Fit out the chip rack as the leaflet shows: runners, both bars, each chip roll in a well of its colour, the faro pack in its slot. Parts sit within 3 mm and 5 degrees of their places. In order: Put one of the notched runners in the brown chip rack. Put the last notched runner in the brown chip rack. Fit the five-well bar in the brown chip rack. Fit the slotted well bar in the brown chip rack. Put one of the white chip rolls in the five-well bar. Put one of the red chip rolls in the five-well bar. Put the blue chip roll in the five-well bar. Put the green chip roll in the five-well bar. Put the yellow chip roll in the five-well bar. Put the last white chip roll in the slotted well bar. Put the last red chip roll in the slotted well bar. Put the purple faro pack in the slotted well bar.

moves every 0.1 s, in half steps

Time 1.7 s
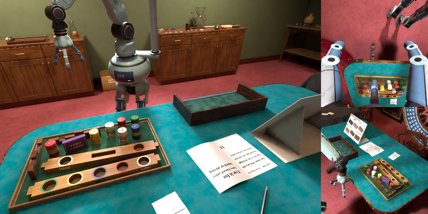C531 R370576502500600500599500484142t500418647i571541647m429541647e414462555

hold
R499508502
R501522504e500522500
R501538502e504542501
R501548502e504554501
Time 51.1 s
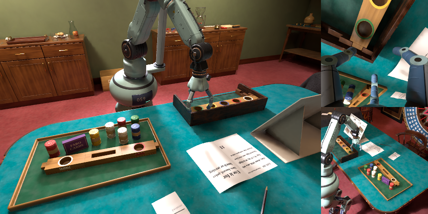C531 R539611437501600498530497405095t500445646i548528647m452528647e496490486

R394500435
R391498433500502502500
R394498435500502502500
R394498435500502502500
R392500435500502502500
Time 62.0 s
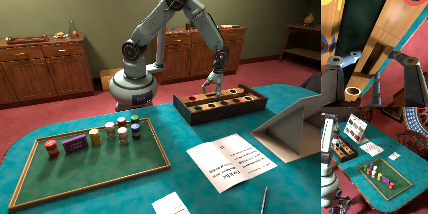C531 R577626497497599512473487595063t500459648i533522648m471525647e521500501

hold
hold
R500504500
R500508500
R500508498
R501504494500500502500
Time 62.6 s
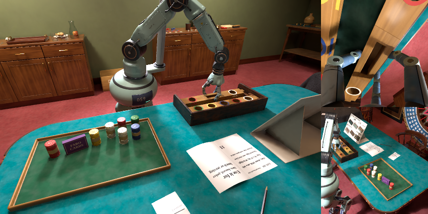C531 R577627496497599513473487595063t500459648i533522648m471525647e522501500

R503502493498500500500
R502504498491498497500
R498506502483498495500
R499508504481500495500
R499508506483500495500
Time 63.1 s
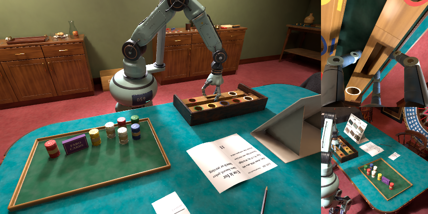C531 R577629496500600501473498596063t500460647i532522647m471525647e522500502

R499506504489500496500
R499506504
hold
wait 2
Rt500502500i498497500m502495500
Rt500501500i500499500m500499500
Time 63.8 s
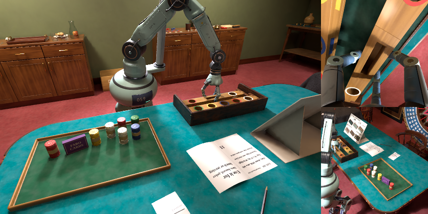C531 R577630496501600498473502596063t500459647i532522648m471525647e523500504

R500500500t500498500i502501500m498501500
Rt500498500i504502500m496502500
Rt500493499i509504499m489504499
Rt500482499i519508499m479507499
Rt500487499i515505499m483503499
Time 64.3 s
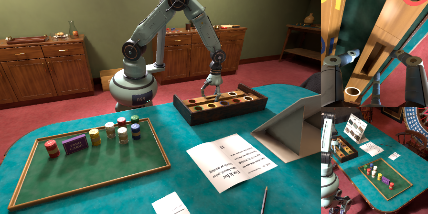C531 R577630496501600498473502596076t500453647i538525647m465528647e523500504

Rt500493499i509503499
R500498500t500505500i498497500m502495500
R500480500t500513500i490494500m510492500
R498458500i490494500
R491448495500502500500t500504500i494496500m505496500
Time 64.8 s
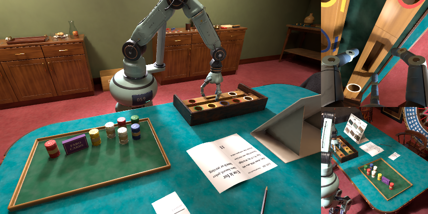C531 R577626496501600498472502596081t500452647i542525647m458524647e520497504

R484448487500508500500t500514498i482490497m517489497
R463452470500518500500t500524494i472483491m528484491
R437460452500526500500t500501500i501500500m499501500
R415472437500536500500
R403482427502542502500t500485503
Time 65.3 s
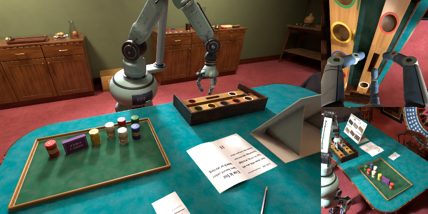C531 R566615488502600498488502599047t500466645i526515644m474515644e506488502

R398490424502544502500
R398492422500544500500t500498500
R394492422498544500500i501501500
R396494422500544502500
R396494422500544502500
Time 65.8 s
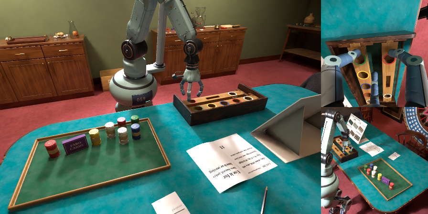C531 R536612465502600499533500594073t500455647i539522646m461522646e490482497

R396494422500544502500
R396494422500546502500
R393494420500546502500
R395494420498544502500
R395494420498544502500
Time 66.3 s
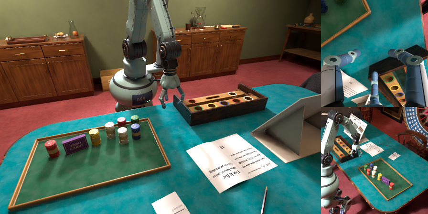C531 R507610444501600500569499573074t500455647i539522646m461522646e480481493

R396494422498544502500
R396494422500544502500
R395494420500544502500
R393494420501544504500
R396496422498544502500
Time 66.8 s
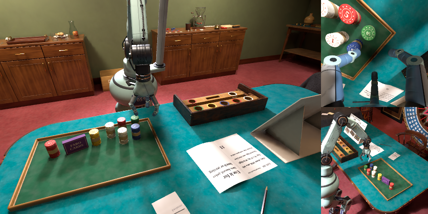C531 R479608423501600500592499539074t500455647i539522646m461522646e472484483

R400498423498544502500
R412498434500538502500
R428502445500530502500
R453508463498520502500
R474512480498512502500
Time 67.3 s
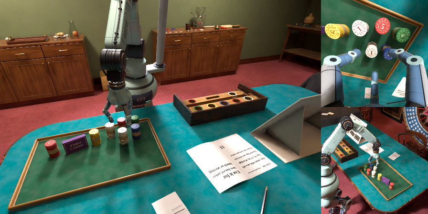C531 R458608406500600500600500508074t500455647i539522646m461522646e464491473

R491508493
hold
hold
R502522500t500504500i497498500m503498500
R502544500t500510500i496498500m508495500
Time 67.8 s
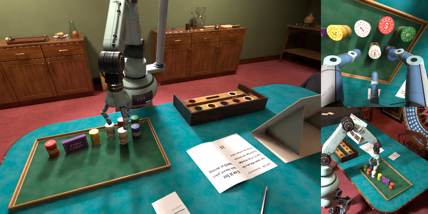C531 R457611406500600500600500506073t500456647i539522646m462522646e464492471

R502552500t500505500i496498500m504498500
R502550500t500505500i496498500m504498500
R500540500t500503500i496498500m504498500
R500530502i496498500
R500516500t500503499i497498499
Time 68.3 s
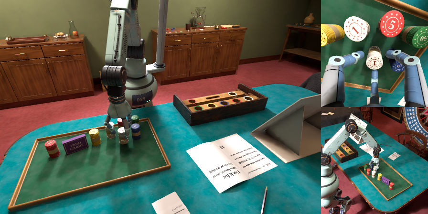C531 R457623405500600500600500506057t500464647i533519647m469518646e464497465

Rt500509498i488493497m511494497
Rt500503499i497498499m503498499
Rt500498501i500500501m498501501
Rt500502502i499499502m501499502
Rt500503501i498499501m502499501
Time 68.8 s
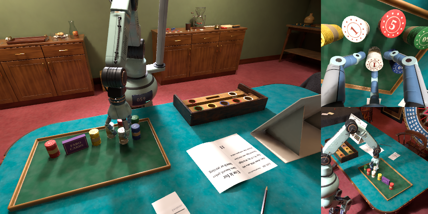C531 R457624405500600500600500506049t500467647i528516646m472516646e464498464

Rt500505500i496498500
Rt500506500i496497500m505497500
Ri496498500
Rt500501500i496498500m504497500
Ri499500500m504497500
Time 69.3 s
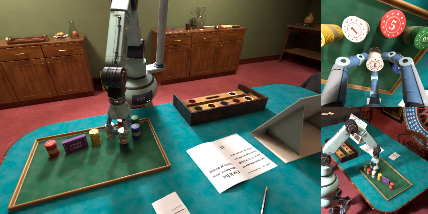C531 R457624405500600500600500506037t500474647i523514647m478513647e464498464

Rt500507497i493496497m507496497
Rt500517493i482489491m518490491
Rt500521491i478487488m522488487
Rt500519492m521488488
Ri479487489
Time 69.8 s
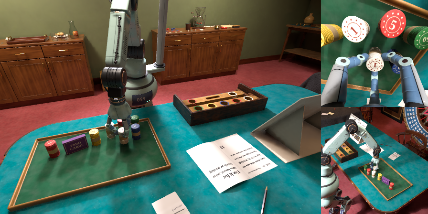C531 R457624405500600500600500506033t500476646i522513646m480512646e464498464

Rm520488489
Ri479486489
hold
R500494500
R500472500
R500446502
R505426503
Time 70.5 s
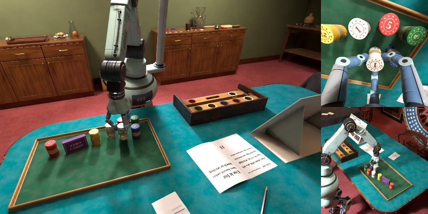C531 R457616406500600500600500506033t500476646i522513646m480512646e464495468

R513420506t500520491i476484486m523486486
R531428513502502500500t500522490i473483484m525485484
R552442522t500524488i471481482m528483482
R581460533504504497500
R603476544504504497500
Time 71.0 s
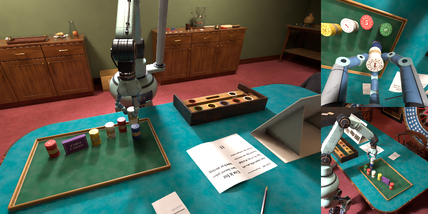C531 R472600412501600501600499504032t500476646i522513646m480512646e468486479

R614488550504506499500
R618496551504506497500
R620500551504504497500
R620500551504504497500
R620500551504506497500
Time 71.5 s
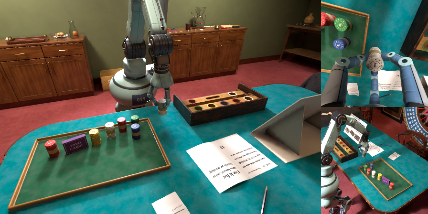C531 R503599426501600504600499499032t500476646i522513646m480511646e478483487

R620502551504506497500
R620502551506506497500
R620502553505506495500
R620502553503506495500
R620502551504506497500
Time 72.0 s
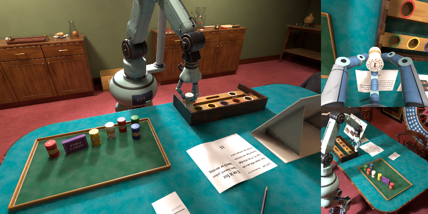C531 R536600441503600507600498493032t500476646i522513646m480511646e488485489

R622500551504504497500
R622502551504504497500
R620502553506506497500i472480481m528484482
R620502553505506495500
R620502551503506495500
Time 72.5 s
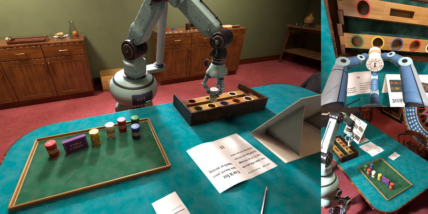C531 R568600455504599510599497488032t500476646i522512646m480512646e503491490

R620502551504506497500
R620502551504506497500
R622502551504506497500
R620502551504506497500
R620504553504504497500
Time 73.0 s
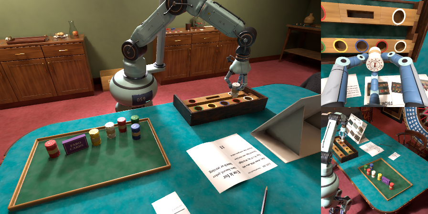C531 R600600470505599513598497483032t500476646i522512646m481512646e521504493

R616508550504504497500
R607512545503506495500
R581520535503504495500
R553526524502502498500
R526530510
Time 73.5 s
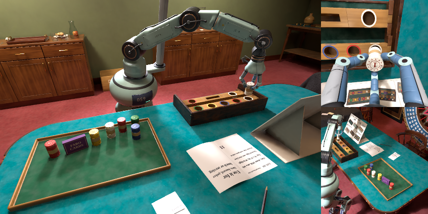C531 R622605480507599515598497480032t500476646i522512646m481512646e537523497

R509530503
R500520498
hold
hold
hold
hold
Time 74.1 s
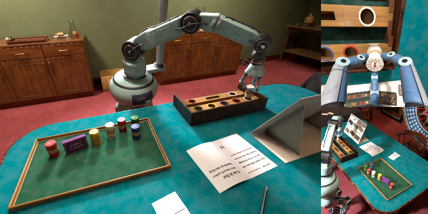C531 R623608479507599515598496480032t500476646i522512646m481512646e538525496

R502504500502500500500
R504508497504500499500
R506510497504500501500
R504508499
R502508500
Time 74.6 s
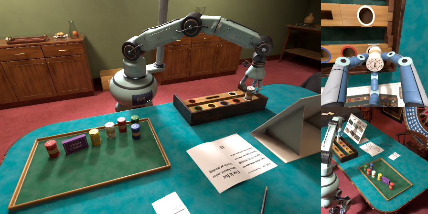C531 R624611479507598517598497480032t500476646i522512646m481512646e539529496

R499504496
R497502492
R494502491
R497504494
R500508500498500502500
